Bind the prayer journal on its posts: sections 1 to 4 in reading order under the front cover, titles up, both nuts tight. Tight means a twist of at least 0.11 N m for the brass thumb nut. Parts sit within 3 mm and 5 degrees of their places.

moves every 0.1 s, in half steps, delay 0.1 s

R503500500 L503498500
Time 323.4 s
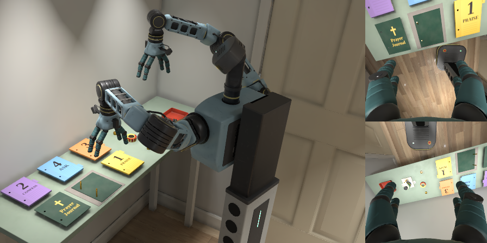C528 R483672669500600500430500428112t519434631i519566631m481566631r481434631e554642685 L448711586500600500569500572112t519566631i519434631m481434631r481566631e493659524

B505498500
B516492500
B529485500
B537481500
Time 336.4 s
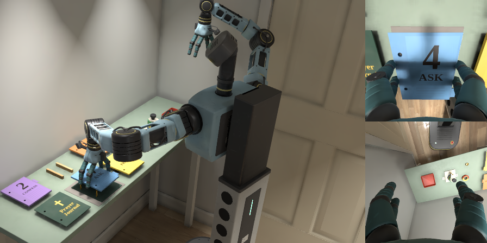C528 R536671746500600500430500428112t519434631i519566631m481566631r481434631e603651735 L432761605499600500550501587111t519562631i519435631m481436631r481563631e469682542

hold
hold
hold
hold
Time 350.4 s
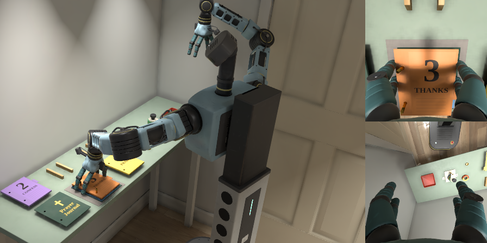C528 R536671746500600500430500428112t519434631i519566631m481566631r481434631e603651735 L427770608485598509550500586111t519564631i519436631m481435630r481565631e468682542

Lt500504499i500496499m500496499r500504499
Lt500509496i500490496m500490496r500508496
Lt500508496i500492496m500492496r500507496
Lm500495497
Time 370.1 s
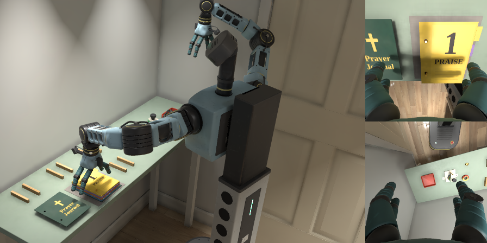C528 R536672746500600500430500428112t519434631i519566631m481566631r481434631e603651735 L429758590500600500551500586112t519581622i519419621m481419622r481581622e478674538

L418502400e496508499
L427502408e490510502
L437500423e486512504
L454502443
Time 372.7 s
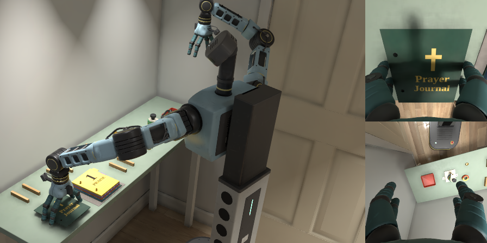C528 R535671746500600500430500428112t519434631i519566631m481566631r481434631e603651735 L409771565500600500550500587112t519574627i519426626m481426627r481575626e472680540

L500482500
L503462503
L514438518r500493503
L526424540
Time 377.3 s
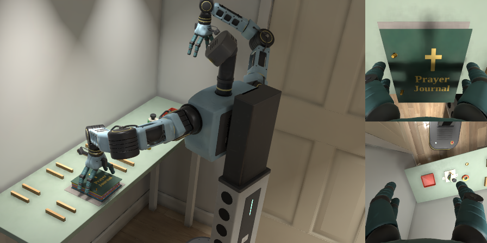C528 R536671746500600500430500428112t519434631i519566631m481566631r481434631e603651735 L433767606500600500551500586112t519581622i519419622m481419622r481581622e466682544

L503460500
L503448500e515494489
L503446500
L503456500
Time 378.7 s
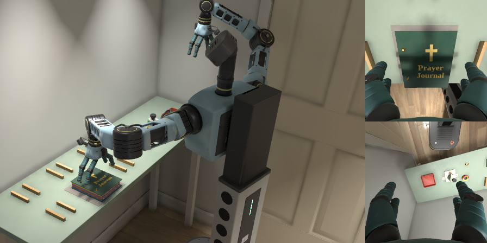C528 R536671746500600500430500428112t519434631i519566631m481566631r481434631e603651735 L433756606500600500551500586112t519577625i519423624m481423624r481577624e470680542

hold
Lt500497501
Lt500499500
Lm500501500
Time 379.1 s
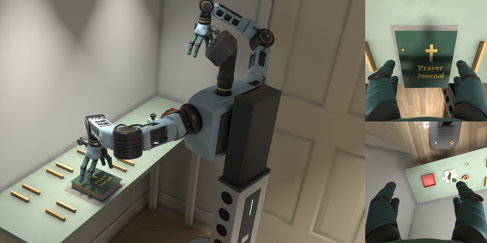C528 R536671746500600500430500428112t519434631i519566631m481566631r481434631e603651735 L433756606500600500551500586112t519566631i519433631m481433631r481567631e470680542

L502500510t500489500i500512500m500513500r500487500
L504500528t500488500
L506502562500486500500t500489500i500511500m500511500
L512504601500462500500t500489499i500511499m500510499r500490499
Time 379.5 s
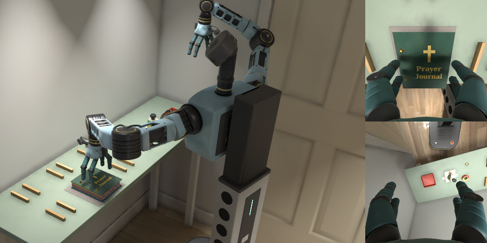C528 R536671746500600500430500428112t519434631i519566631m481566631r481434631e603651735 L434757608500600500550500586095t519555631i519444631m481444632r481556632e469681542

L515506634500428500500t500489497i500511499m500510499r500489499
L518508655499396499500t500489492i500511495m500511495r500488495
L515506661500370497500t500483483i500513487m500512487r500487487
L512506655503358497500t500485484i500517483m500517483r500483483
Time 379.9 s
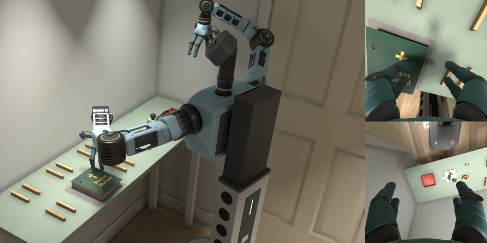C528 R535672746500600500430500428112t519434631i519566631m481566631r481434631e603651735 L435758629501600499512501599068t519541626i519457629m481457629r481543629e456693553

L507504646503352497500t500489488i500514485m500514485r500486485e447576632
L502504639503352497500t500492493i500510489m500510489r500490489
L498504632504352498500t500497497i500508493m500508493r500492493
L493506625503352500500t500498498i500502497m500506496r500498497
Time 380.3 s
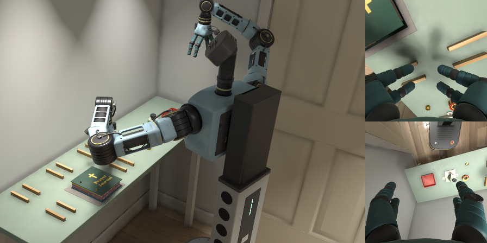C528 R536672746500600500430500428112t519434631i519566631m481566631r481434631e603651735 L436759653503600501435501576035t518525610i519473612m481473612r481527612e445708574

L490506620504352501500t500498499i500502498m500502498r500498498
L487506614504350501500t500499499i500500499r500500499
L487506611506350502500t500497499i500504498m500502499r500496498
L486506608506350502500t500499500i500502500m500502500r500498500
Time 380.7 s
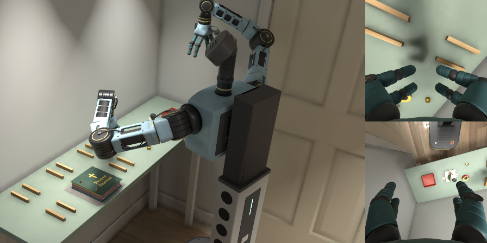C528 R536672747500600500430500428112t519434631i519566631m481566631r481434631e603651735 L434760673501600504400501502031t519523609i519476609m481476609r481524609e443715594

L488512610506352502500t500498500i500502499m500503499r500498499
L491520612504352504500t500500501i500500501m500501500r500500501
L495530616504362504500
L500540620503380505500m500499500
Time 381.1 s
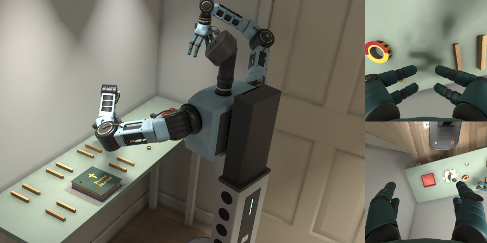C528 R536672747500600500430500428112t519434631i519566631m481566631r481434631e603651735 L432762692496600504432500427028t519522609i519478609m481479609r481522609e446718612

L502540612503412505500
L504536595503448505500
L504526568
L502516542
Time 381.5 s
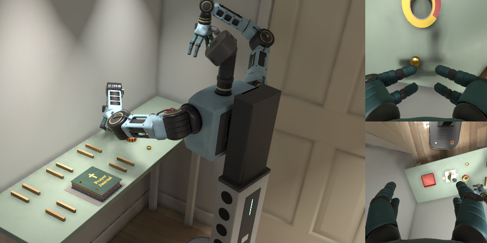C528 R536672747500600500430500428112t519434631i519566631m481566631r481434631e603651735 L433769710493600501473499404028t519522609i519477609m481478609r481522609e455717633

R501498496 L498508523
L498504509
hold
hold
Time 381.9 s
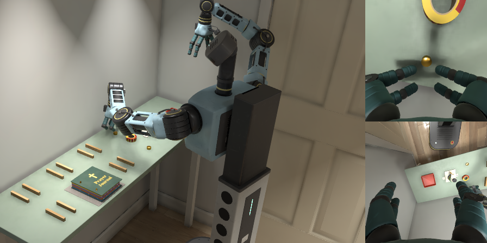C528 R536672747500600500430500428112t519434631i519566631m481566631r481434631e603651735 L433770714492600502474500403028t519522609i519477609m481478609r481522609e459715639

hold
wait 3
L500500494
hold
hold
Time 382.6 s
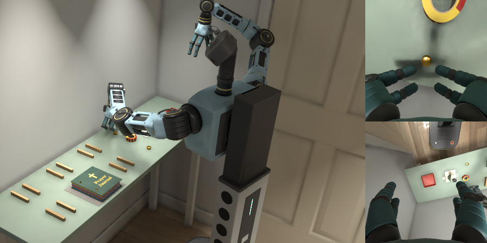C528 R536672747500600500430500428112t519434631i519566631m481566631r481434631e603651735 L433771714491600502474500403028t519522609i519477609m481478609r481522609e459716639

L500498497
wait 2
L503508497
L503518497
L503526497
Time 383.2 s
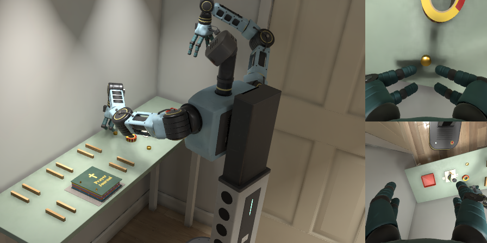C528 R536672747500600500430500428112t519434631i519566631m481566631r481434631e603651735 L433771714491600502474500403028t519522609i519477609m481478609r481522609e459716639

L503528497
L503526497
L501520499
L500512497
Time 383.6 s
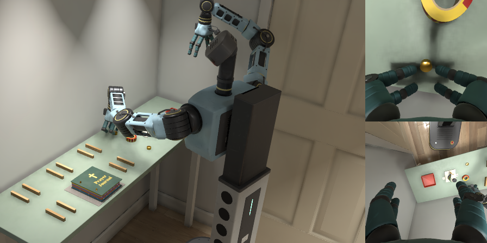C528 R536672747500600500430500428112t519434631i519566631m481566631r481434631e603651735 L433775714491600502474500403028t519522609i519477609m481478609r481522609e460717639

hold
hold
Li500501500
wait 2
L503502497t500495500i500505500m500505501r500495500
hold
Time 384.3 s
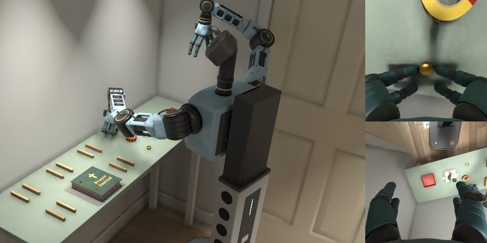C528 R536672747500600500430500428112t519434631i519566631m481566631r481434631e603651735 L433777714491600502474500403027t518522609i519478609m481478609r481522609e460717640

Lt500495500i500505500m500505500r500495500
L503498497t500499500i500501500m500501499r500498499
L503488497t500498499i500503498m500503498r500497498
L501472496t500497498i500506497m500505497r500495497
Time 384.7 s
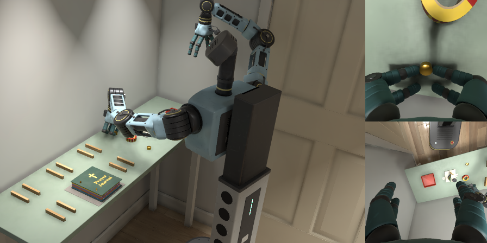C528 R536672747500600500430500428112t519434631i519566631m481566631r481434631e603651735 L433777714491600502474500403018t518517609i519482609m481483609r481517609e460718640

L500442492t500496497i500507496m500506496r500494496
L497420479t500496498
L491422438500494500500t500495498i500506497m500503499r500497499
L482440393500488500500
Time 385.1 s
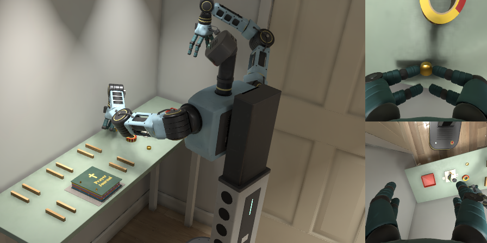C528 R536672747500600500430500428112t519434631i519566631m481566631r481434631e603651735 L433770714491600503474500403016t518516608i519484608m481488605r481512606e458716638

L473464353499480499500t500496498
L470482332499476499500m500500501
L469494325499472499500t500497499i500505498m500499501r500501501
L470500323499470499500t500498499i500504498m500498501r500502501
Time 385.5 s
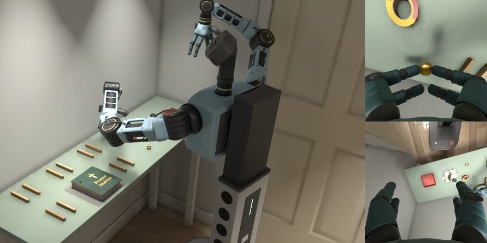C528 R536672747500600500430500428112t519434631i519566631m481566631r481434631e603651735 L430762694491600502483501402016t519515608i519483609m481489606r481511606e448719618

L471500322497468497500m500498501
L471500322497468497500t500498499i500504498m500498501r500502501e508506347
L473500323497468497500e527514355
L473500323499468499500e541516360
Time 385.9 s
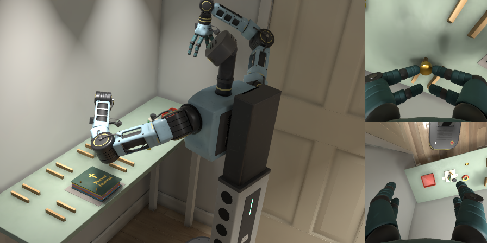C528 R536672747500600500430500428112t519434631i519566631m481566631r481434631e603651735 L425762666491600501500501400016t519516609i519483609m481487607r481512606e446720591

L471500322497468500500e549496361
L471500325497468500500e550470363
L475500336497472500500e546438373
L477500354497478500500m500501500e546432391
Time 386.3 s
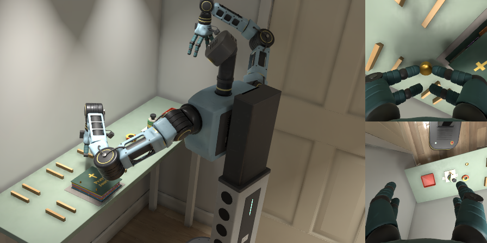C528 R536671747500600500430500428112t519434631i519566631m481566631r481434631e603651735 L420762637491600500518502402016t519516609i519483609m481487607r481513607e453720567

L478498365497482500500e555466415
L478496365497486500500e567510434
L478500365497490500500e575540449
L483508381497492500500e566538462
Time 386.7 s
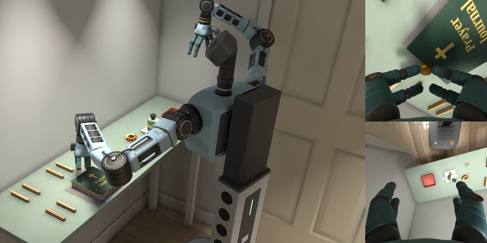C528 R536671746500600500430500428112t519434631i519566631m481566631r481434631e603651735 L416762615492600499528501404016t519516609i519483609m481487607r481513607e462714551

L488514411e548528476
L496518448
L497516476
L500512492
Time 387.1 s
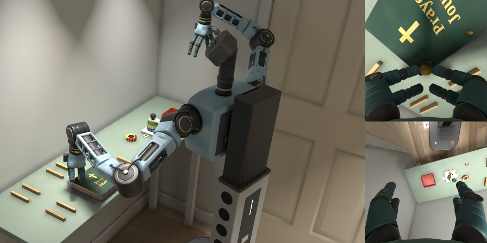C528 R536671746500600500430500428112t519434631i519566631m481566631r481434631e603651735 L413764599492600499531501405016t519516609i519483609m481488607r481513607e471720546

L501506496497500500500
hold
hold
L503498500
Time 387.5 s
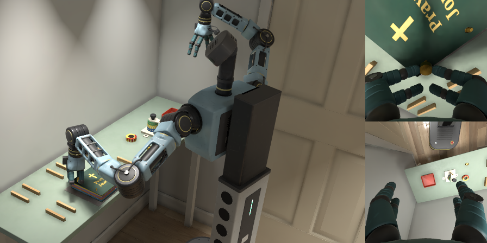C528 R536672747500600500430500428112t519434631i519566631m481566631r481434631e603651735 L413765598492600497531500405016t519516609i519483609m481488607r481513607e472720546

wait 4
L504498501
hold
hold
hold
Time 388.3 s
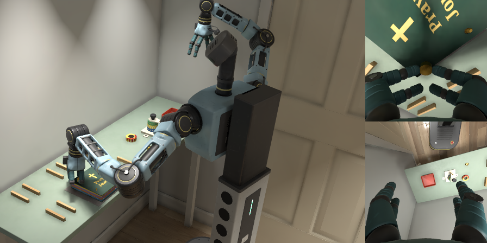C528 R536671746500600500430500428112t519434631i519566631m481566631r481434631e603651735 L413765598492600497531500405016t519516609i519483609m481488607r481513607e472720546

hold
L504500498t500497498i500506497m500501499r500498499
L504504498t500496498
L503506500500502500500i500507496m500502499r500497499
L501506501500512500500
L500506503500528500500i500506497m500501500r500499500
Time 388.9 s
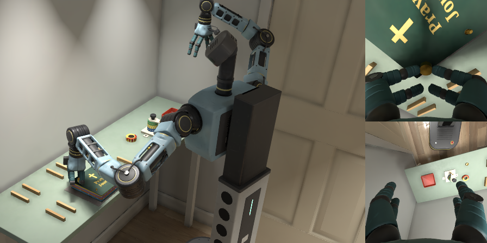C528 R536671746500600500430500428112t519434631i519566631m481566631r481434631e603651735 L414766598492600497531500405016t519516609i519484609m481488606r481511606e472720546

L499504510501566501500
L501500517501606501500m500499501r500501501
L504498522501634501500t500497499i500505497r500502501
L510498522500646500500m500498501
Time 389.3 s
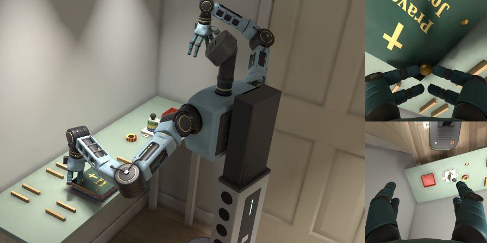C528 R536671747500600500430500428112t519434631i519566631m481566631r481434631e603651735 L413767599491600500502500400016t519516609i519483609m481489606r481510606e472719546

L514498520500650500500i500504498
L518498519500652500500
L522498514501652501500
L526500510501652501500
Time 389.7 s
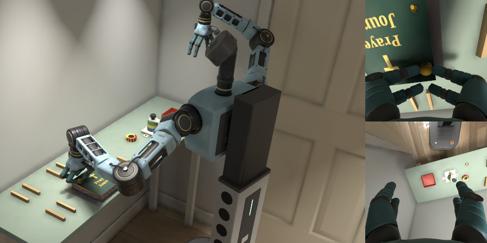C528 R536672747500600500430500428112t519434631i519566631m481566631r481434631e603651735 L415767603495600506427500432016t519516609i519483609m481488607r481512607e471716545

L527500505501652501500e497482495
L527498500501652501500e494476495
L527498494500652500500e496482496
L526498489500652500500e496482496
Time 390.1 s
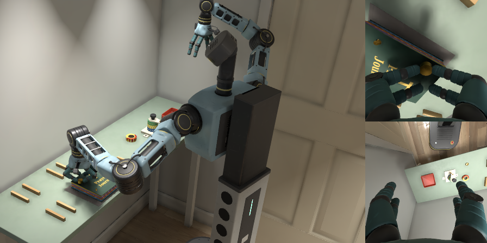C528 R536671746500600500430500428112t519434631i519566631m481566631r481434631e603651735 L419767605501600509401500511016t519516609i519483609m481487607r481512607e471714544

L523500483500652500500
L520500480501652501500
L514500478501652501500
L510498474501652501500
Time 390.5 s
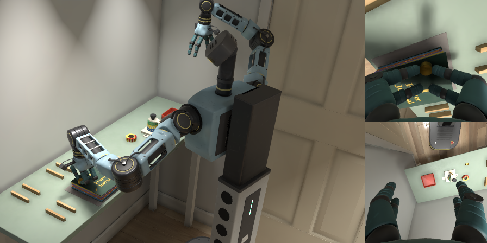C528 R536672747500600500430500428112t519434631i519566631m481566631r481434631e603651735 L422767602508600505443500582016t519516609i519483609m481487607r481512607e470711543

L504498474500652500500
L499500475500652500500
L493500475499652501500e496484499
L489500477500652500500e496486499
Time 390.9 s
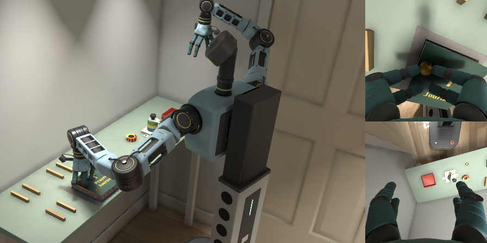C528 R536671747500600500430500428112t519434631i519566631m481566631r481434631e603651735 L423767598509600498526500597016t519516610i519483609m481487607r481512607e470710543

L485498481500652500500e499500501
L481500486500652500500e500502500
L477498490500652500500e497496500
L476500497501652501500
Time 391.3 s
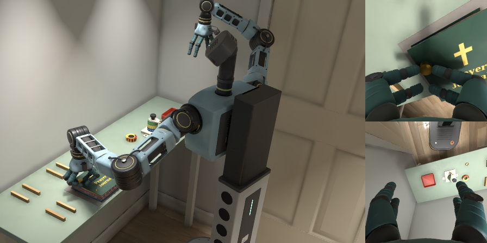C528 R536671747500600500430500428112t519434631i519566631m481566631r481434631e603651735 L421767595504600492590500544016t519516609i519483609m481487607r481512607e470709543

L476498500499652501500
L479500505500644503500e500506503
L485498505499604501500e501508501
L493500505500558500500
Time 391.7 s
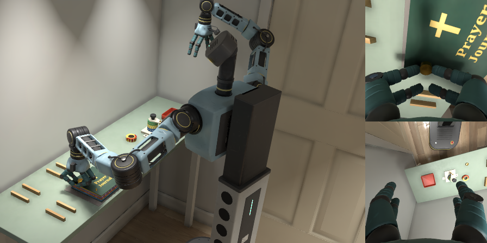C528 R536671747500600500430500428112t519434631i519566631m481566631r481434631e603651735 L417767595497600492592500461016t519516609i519483609m481487607r481512607e470708543

hold
hold
hold
hold
